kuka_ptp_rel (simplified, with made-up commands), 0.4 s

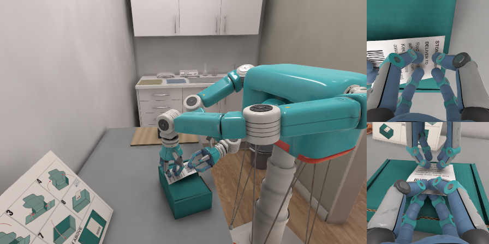R joints 64 22 -99 111 -20 -96 -115, 461 -24 903, 96 15 -21, -5 -70 -72, 0, tips 0 -7 122, 7 0 123, 0 6 123, -7 0 123. L joints 88 4 -78 40 -90 81 97, 542 -25 902, 0 -1 -100, 71 71 -1, 20, tips 0 17 123, 17 0 123, 0 -17 123, -16 0 123. Torso joints 459. Base. Camera 710 565 1374, -32 -86 -40, -94 35 -1

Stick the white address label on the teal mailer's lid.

R: PTP_REL {A1 -0.02, A2 0.12, A3 0.02, A4 -0.07, A5 0.02, A6 0.21, A7 0.09}
L: PTP_REL {A1 -1.23, A2 -2.74, A3 -0.77, A4 -4.48, A5 -0.50, A6 -1.25, A7 -2.09}
